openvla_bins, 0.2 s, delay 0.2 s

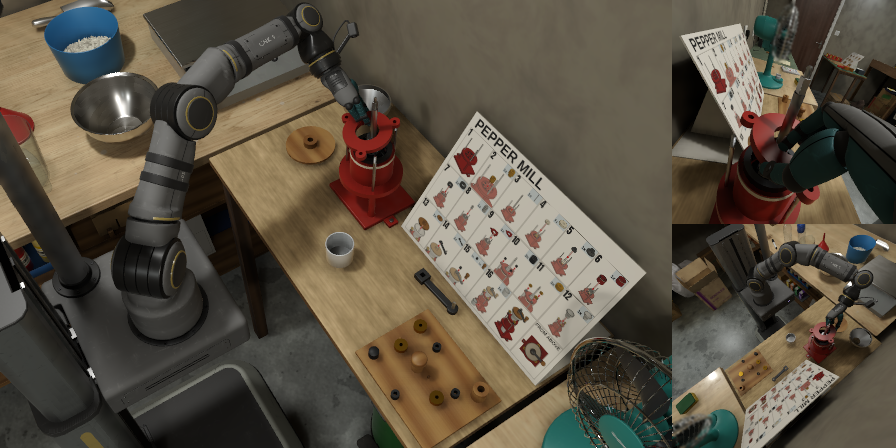R 60 -211 1345, 51 53 68, 18 71 -69, 7, tips 17 26 104, 13 53 105, 5 38 53. Base. Camera 1183, 0 -58 -81

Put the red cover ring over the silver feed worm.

129 127 128 128 124 123 0 128 128 128 128 128 128 128 128 128 128 128 128
